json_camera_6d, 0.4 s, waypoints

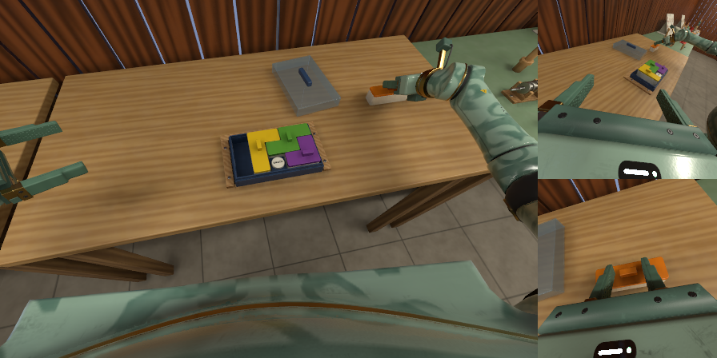R 393 -299 670, -15 -41 90, 98 -17 8, 47. L -352 -54 369, 69 -45 56, 69 64 -34, 110. Base. Camera 511, 0 -47 -88
{"right": {"position": [0.393, -0.299, 0.670], "rotation": [-0.118, -0.897, -0.425, 0.982, -0.168, 0.083], "gripper": 0.047}, "left": {"position": [-0.352, -0.054, 0.369], "rotation": [0.208, -0.626, -0.751, 0.690, 0.639, -0.342], "gripper": 0.110}, "base": [0.000, 0.000, 0.000]}

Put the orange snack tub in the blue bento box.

{"right": {"position": [0.393, -0.297, 0.676], "rotation": [-0.117, -0.897, -0.425, 0.982, -0.168, 0.083], "gripper": 0.047}, "left": {"position": [-0.352, -0.053, 0.368], "rotation": [0.210, -0.624, -0.753, 0.696, 0.637, -0.333], "gripper": 0.110}, "base": [0.000, 0.000, 0.000]}
